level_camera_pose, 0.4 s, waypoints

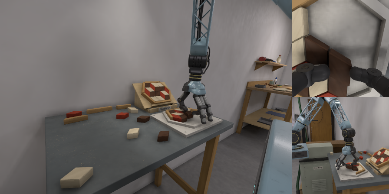R 254 242 681, 0 100 0, 59 0 -81, 30, tips 0 -29 158, 30 99 174, 0 25 160, -30 100 174. Base. Camera 295, 2 24 97, 100 -7 0
R564561420500600500559500419030t500500500i500500500m500500500r500500500 B500500500

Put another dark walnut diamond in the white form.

R563563421500600500559500419016t500503499i500506496m500495498r500505497
